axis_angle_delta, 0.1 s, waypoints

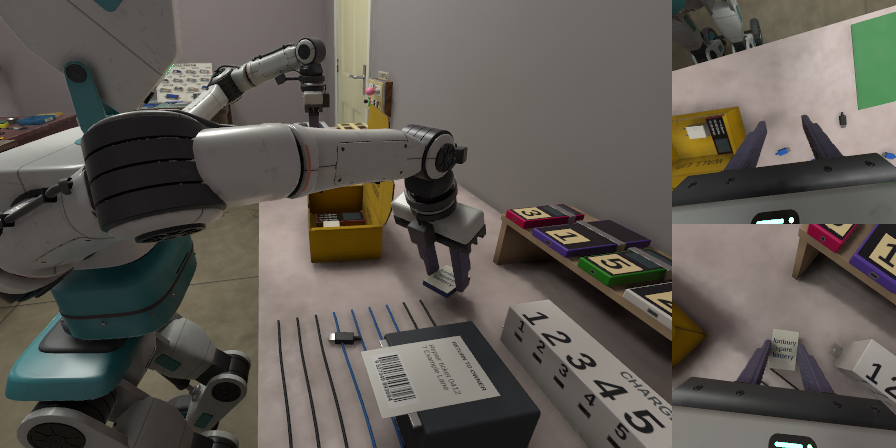R 640 -168 52, 34 23 -91, 57 -82 0, 48. L 438 348 138, 0 0 -100, 1 100 0, 65. Camera 405 -637 405, 8 89 -46, 100 -10 -1

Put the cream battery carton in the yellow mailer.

right position: -8.4 0.0 3.2; rotation: 0.00 0.01 -1.00 3.8; gripper: 4.6
left position: 0.0 -0.1 0.0; rotation: -0.53 -0.85 -0.01 0.4
